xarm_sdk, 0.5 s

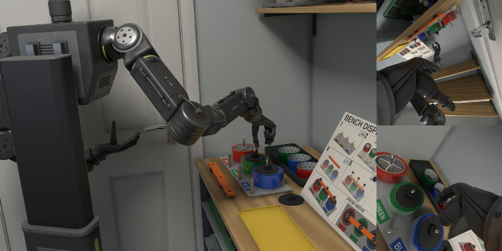R 313 -557 141, 0 0 -100, 77 -64 0, 35, tips 12 15 104, 20 63 105, 5 63 105, -8 33 55, -18 33 49. L 251 -72 204, 28 -39 88, -1 91 41, 81, tips 13 10 103, 18 -89 104, 3 -90 105, -11 -90 102, -24 -88 86. Base. Camera -1088 -735 607, 92 29 -27, 28 -96 -7
right.set_servo_cartesian([312.9, -556.9, 140.6, -180.0, -0.2, 50.4])
right.set_gripper_position(371)
right.move_thumb(12.2, 15.4, 104.3)
right.move_index(19.9, 63.2, 105.3)
right.move_middle(5.2, 63.2, 105.2)
right.move_ring(-8.4, 33.3, 54.8)
right.move_little(-17.8, 33.3, 48.6)
left.set_servo_cartesian([251.1, -72.0, 204.1, 25.2, 14.5, 7.3])
left.set_gripper_position(850)
left.move_thumb(12.6, 10.5, 103.3)
left.move_index(17.7, -89.1, 104.2)
left.move_middle(3.3, -89.6, 105.2)
left.move_ring(-10.5, -90.1, 102.1)
left.move_little(-23.6, -87.9, 85.7)
base.move(0.0, 0.0, 0.0)

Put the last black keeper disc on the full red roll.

right.set_servo_cartesian([193.1, -628.8, 116.9, -180.0, 0.3, 30.6])
right.set_gripper_position(368)
right.move_thumb(12.3, 15.8, 104.3)
right.move_index(19.8, 63.3, 105.3)
right.move_middle(5.2, 63.3, 105.2)
right.move_ring(-8.4, 33.6, 55.5)
right.move_little(-17.8, 33.3, 49.6)
left.set_servo_cartesian([251.0, -72.0, 204.1, 25.2, 14.6, 7.4])
left.move_thumb(12.6, 10.3, 103.3)
base.move(0.0, 0.1, 0.0)
